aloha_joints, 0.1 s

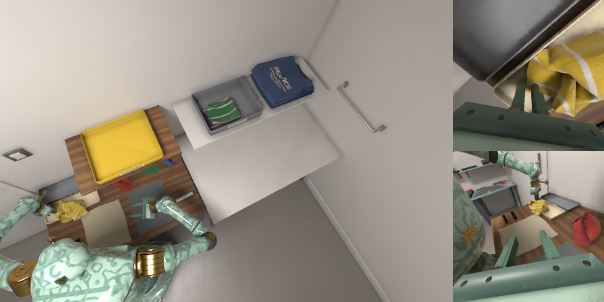R joints 17 53 -36 125 118 -56 -46, 328 -84 967, 0 93 -37, 100 0 0, 45. L joints 56 67 -80 85 100 -73 8, 413 447 787, -3 -5 -100, -52 -85 6, 13. Torso joints 349. Base. Camera 68 -471 2344, 38 -12 -92, -12 -99 7
[0.980, 1.175, -1.400, 1.490, 1.752, -1.277, 0.131, 0.12, 0.304, 0.923, -0.628, 2.187, 2.064, -0.984, -0.803, 0.41, 0.349, 0.000, 0.000, 0.000]

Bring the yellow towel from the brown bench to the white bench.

[0.975, 1.172, -1.400, 1.484, 1.767, -1.277, 0.121, 0.08, 0.306, 0.922, -0.629, 2.186, 2.063, -0.984, -0.801, 0.41, 0.349, 0.000, 0.000, 0.000]
